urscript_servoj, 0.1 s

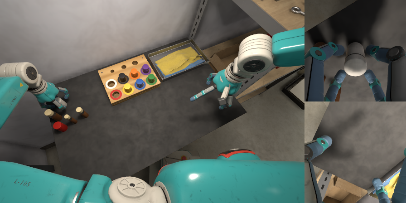R joints 137 26 -115 101 138 -53 55, 370 1 171, 1 0 -100, 95 30 1, 92, tips 0 -53 123, 96 0 108, 0 52 123, -96 0 109. L joints 32 97 -47 81 -78 72 39, 370 646 44, 1 -1 -100, 71 71 0, 49, tips 0 31 123, 31 0 124, 0 -32 124, -31 0 123. Torso joints 403. Base. Camera 122 248 642, 41 -3 -91, 2 -100 4
servoj([2.3855, 0.4481, -2.0151, 1.7643, 2.4074, -0.9301, 0.9588]) # right
rq_move(69) # right
set_thumb([0.000, -0.053, 0.123]) # right
set_index([0.096, 0.000, 0.108]) # right
set_middle([0.000, 0.052, 0.123]) # right
set_ring([-0.096, 0.000, 0.109]) # right
servoj([0.5510, 1.6947, -0.8254, 1.4152, -1.3597, 1.2625, 0.6733]) # left
rq_move(156) # left
set_thumb([0.000, 0.031, 0.123]) # left
set_index([0.031, 0.000, 0.124]) # left
set_middle([0.000, -0.032, 0.124]) # left
set_ring([-0.031, 0.000, 0.123]) # left
set_torso([0.403])
set_base([0.000, 0.000, 0.0000])

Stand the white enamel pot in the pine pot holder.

rq_move(68) # right
set_index([0.096, 0.000, 0.109]) # right
set_middle([0.000, 0.053, 0.123]) # right
set_ring([-0.097, 0.000, 0.108]) # right
servoj([0.5507, 1.6944, -0.8254, 1.4141, -1.3596, 1.2624, 0.6723]) # left
rq_move(168) # left
set_thumb([0.000, 0.026, 0.123]) # left
set_index([0.026, 0.000, 0.124]) # left
set_middle([0.000, -0.027, 0.124]) # left
set_ring([-0.027, 0.000, 0.123]) # left
set_base([0.000, 0.000, -0.0002])
